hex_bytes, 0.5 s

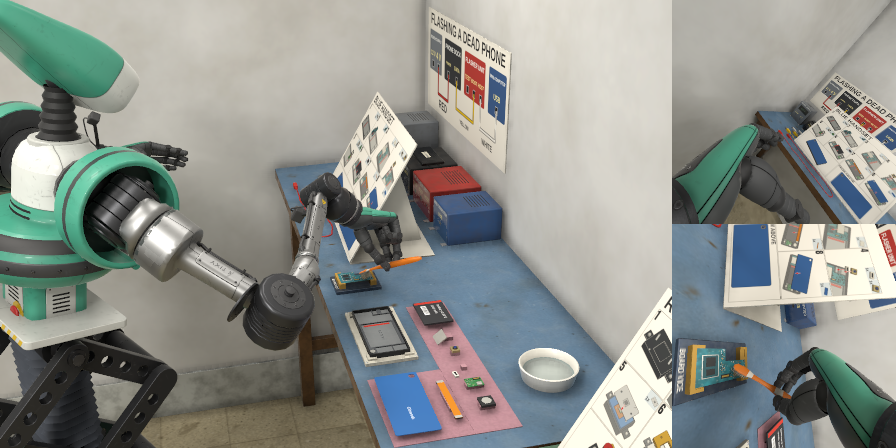R 78 772 1496, 41 87 -27, 57 -2 82, 7, tips 15 35 124, 24 56 125, 7 58 125, -10 43 56, -22 42 51. L -420 682 1878, 92 27 -28, -29 -1 -96, 96, tips 15 12 123, 21 -106 124, 4 -106 125, -13 -107 122, -28 -104 102. Base. Camera 842, -2 42 91, 100 4 0

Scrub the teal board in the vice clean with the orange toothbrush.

7CD7F7821800800800FFF800800800800800800800800800800800800800800800800800800800800800000800800800800800800800800800800800800800800800800800800
